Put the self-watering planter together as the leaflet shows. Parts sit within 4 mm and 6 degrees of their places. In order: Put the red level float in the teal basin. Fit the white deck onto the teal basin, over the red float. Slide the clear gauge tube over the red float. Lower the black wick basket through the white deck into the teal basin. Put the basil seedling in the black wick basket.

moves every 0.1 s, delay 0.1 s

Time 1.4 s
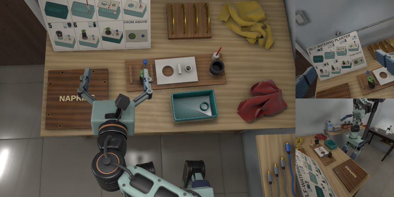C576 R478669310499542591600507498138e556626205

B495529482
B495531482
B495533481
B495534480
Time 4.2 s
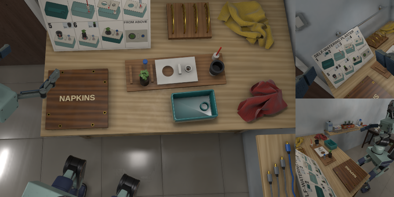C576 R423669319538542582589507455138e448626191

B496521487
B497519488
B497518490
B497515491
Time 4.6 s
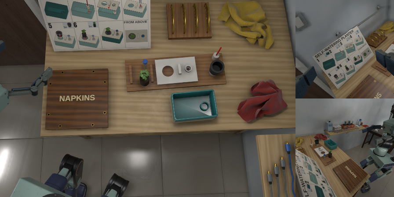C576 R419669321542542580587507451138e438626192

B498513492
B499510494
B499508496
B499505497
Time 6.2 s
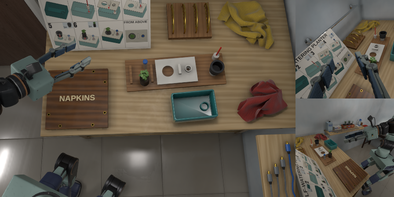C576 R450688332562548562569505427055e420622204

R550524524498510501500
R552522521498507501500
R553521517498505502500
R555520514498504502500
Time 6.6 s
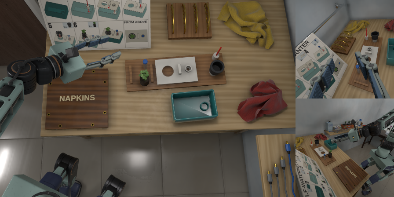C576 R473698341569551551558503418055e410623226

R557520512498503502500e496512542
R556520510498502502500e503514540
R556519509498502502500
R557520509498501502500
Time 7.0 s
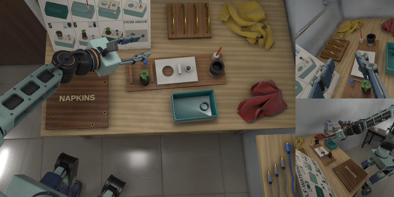C576 R497707346570555545554502416055e409628244

R558520508499501502500
R557520507499501502500
R557520508498501502500
R556520508498501502500
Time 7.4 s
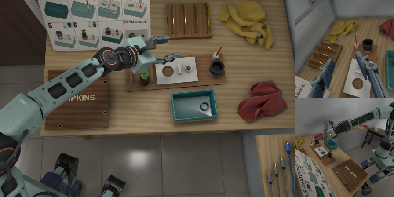C576 R522716349569559542551501414055e422636257

R557521507498501502500
R554521507499501502500
R551522508499501502500
R544522508499501502500
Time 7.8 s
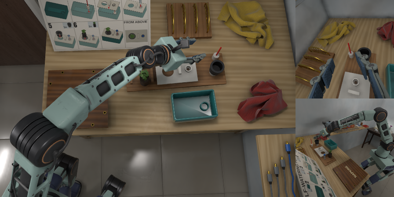C576 R546726352568563538549500413055e443646264

R535520508
R525517508
R517516508
R507509505
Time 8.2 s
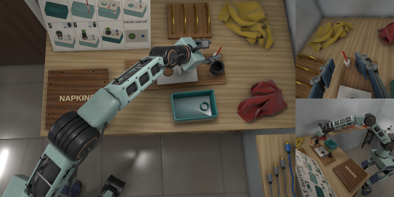C576 R561734355567564537548500412055e458659267

R502503502500500500500
hold
hold
R503507504500500500476
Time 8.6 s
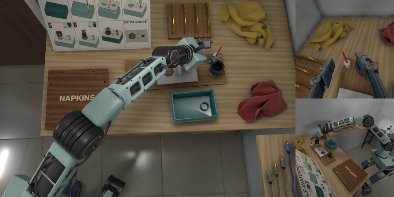C576 R562736356567564537548500412055e460662268

R508514508
R512520510
R513519510
R513518509
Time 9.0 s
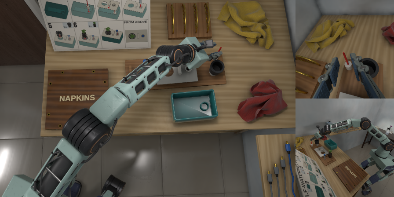C576 R566742359567565537548500412031e463668270

R512515507
R510511505
R507507504
hold
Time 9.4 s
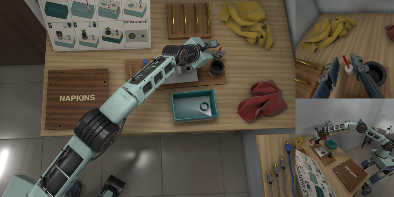C576 R570748362567565537548500412031e468678273

R501501501
R500499500
hold
R500500500500500500469
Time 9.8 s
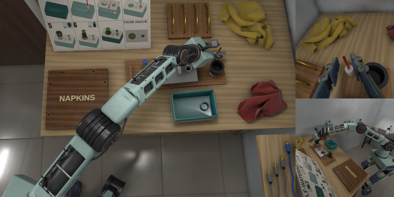C576 R571749362567565537548500412031e468679273

R500500500
hold
hold
hold
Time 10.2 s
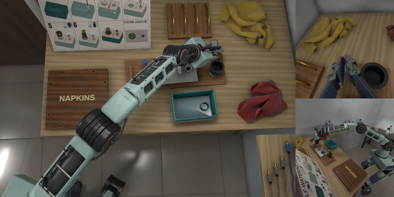C576 R571749362567565537548500412005e468679273

hold
R499498500
R497491500
R493481500
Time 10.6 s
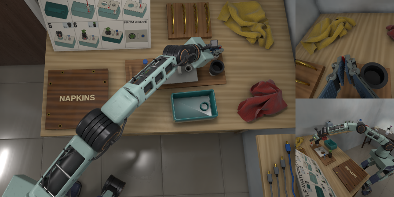C576 R571748362567565537548500412005e468679273

R483470498500502500500
R473464495500505500500
R469462484500507500500
R471466471500508501500
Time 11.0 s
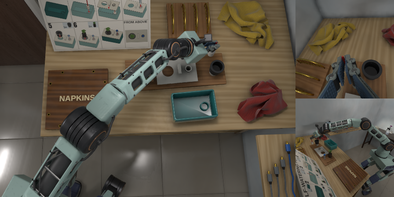C576 R562735361569564534544500410005e462668272

R478475457500509501500
R484485447499509501500
R488494442499509501500
R489498441499510500500e471474485
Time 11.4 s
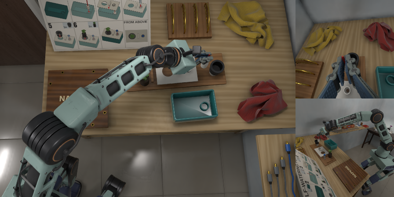C576 R553725341572564526533501406005e448650265

R489500444499509500500e473479488
R489502447499509500500
R491504453499508501500
R494506462499506501500
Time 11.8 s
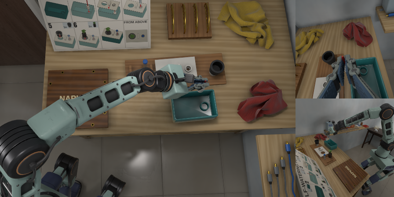C576 R548725318575564517521501402005e436639258

R499509474499504500500
R502511485499503500500
R502508494
hold
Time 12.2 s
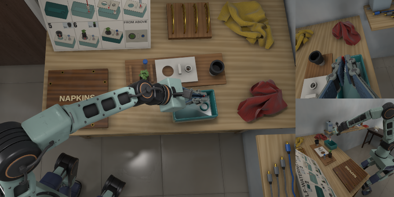C576 R547729308576564512516500401005e432637257

hold
hold
R509501502
R517502503
R521505503
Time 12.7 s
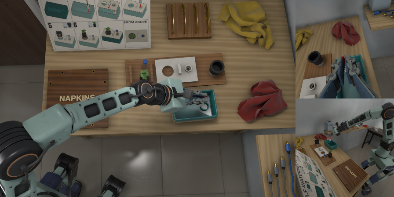C576 R549729308576564512516500401005e434638258

R518507503
R511510502
R505513501
R501515501
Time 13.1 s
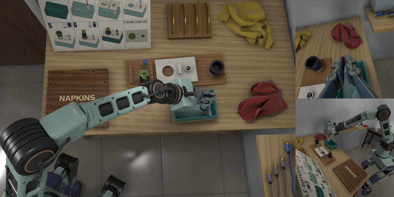C576 R556732309575565512515500401005e440642260

R500518501
R500519499
R500518500
R500514500
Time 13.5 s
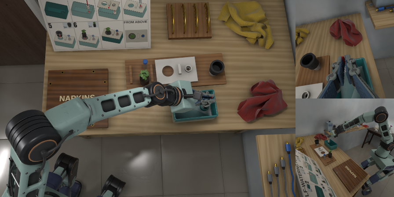C576 R557740309575564512516500401005e440646266

R500510500
R499505500
hold
hold
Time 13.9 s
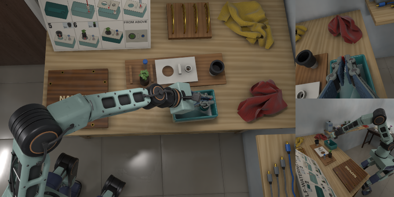C576 R557744310576564512516500401005e439649269

R500500500
hold
R500502500
R500504500
R500506500
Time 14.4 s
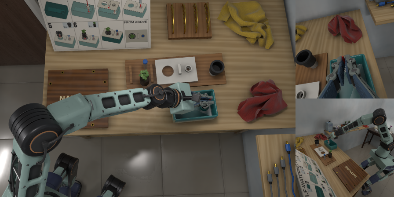C576 R557745309576564512515500401005e439649269

R500506500
R500506500
R500505500
R500505500
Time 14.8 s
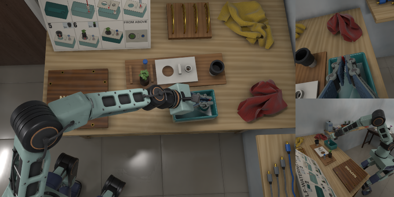C576 R557747309576564512516500401005e439651272

R500505500
R500505500
R500504500
R500502500
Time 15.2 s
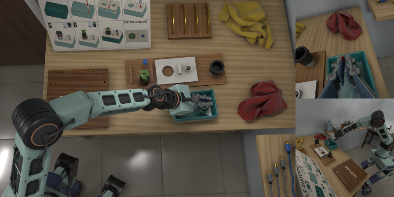C576 R557750309576564512516500401005e438653273

R500501500
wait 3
R500501500
R500502500
hold
R500500500
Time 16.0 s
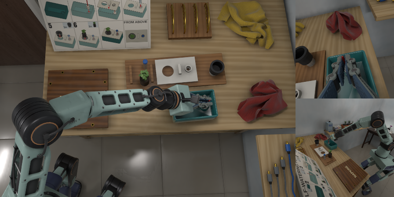C576 R557750309576564512516500401005e438654274

hold
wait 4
R500500500500500500534
hold
hold
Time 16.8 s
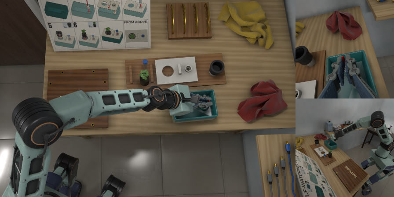C576 R557750309576564512516500401005e438653274

hold
hold
hold
R499500500
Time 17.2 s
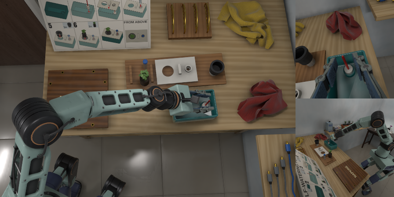C576 R557750309576564512516500401040e438653274

R491497499
R480493498
R468489504500501503500
R460487515499503506500
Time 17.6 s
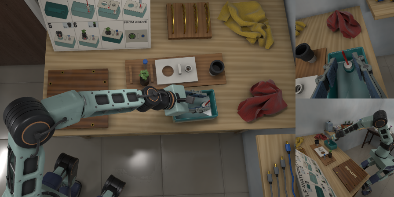C576 R551748309575565512516500401040e434652274

R461488530499503508500
R466492546498503509500
R471495552498503509500
R473497551499502509500
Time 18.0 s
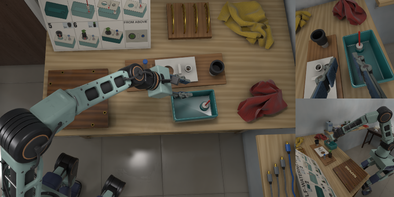C576 R535743324568573507511500401040e435644266

R476498547500501509500
R480499541500501507500
R487503530500501505500
R494508521500501503500
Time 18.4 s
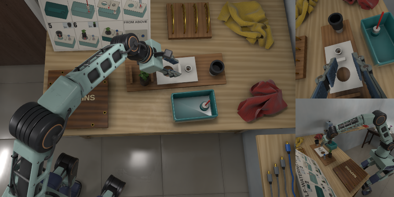C576 R525743343559581505509500400040e439651271

R499508512
hold
hold
hold
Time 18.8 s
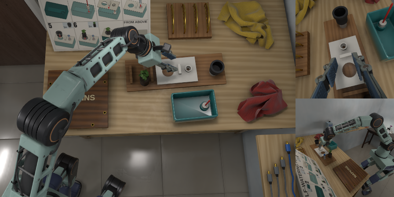C576 R524745347557582504508500400040e441656275

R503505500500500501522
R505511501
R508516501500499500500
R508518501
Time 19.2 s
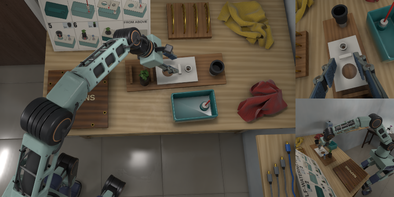C576 R525748348557582504508500400052e442657275

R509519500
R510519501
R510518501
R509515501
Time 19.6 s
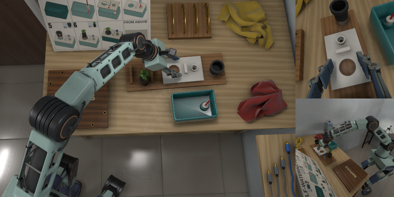C576 R529757348557582504508500400062e445662278

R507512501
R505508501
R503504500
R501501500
